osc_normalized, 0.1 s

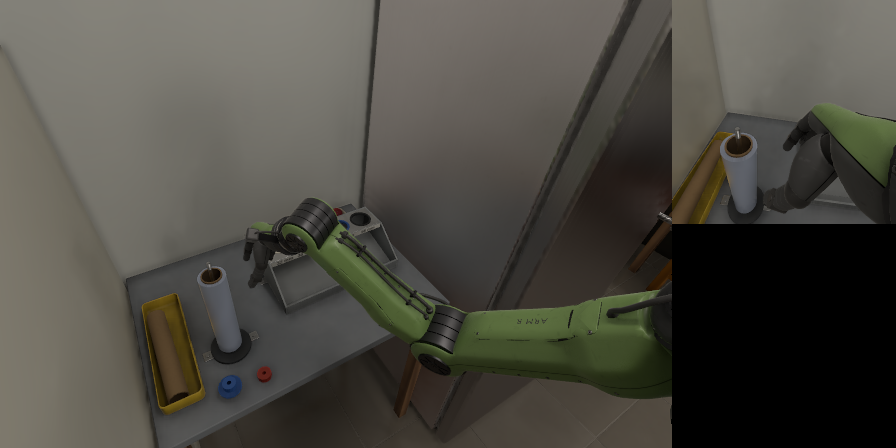R 669 -270 276, 32 28 -90, 66 -76 0, 37, tips 15 11 125, 15 83 125, 6 44 74, -10 40 66. Base. Camera 332 137 813, 28 -71 -64, -92 -38 2

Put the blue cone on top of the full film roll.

[-0.107, -0.031, -0.089, 0.005, 0.003, -0.036, 0.32, 0.000, 0.006, -0.001, 0.000, 0.000, 0.000, 0.000, 0.000, 0.000, 0.000, 0.000, 0.000, 0.000, 0.000, 0.000]
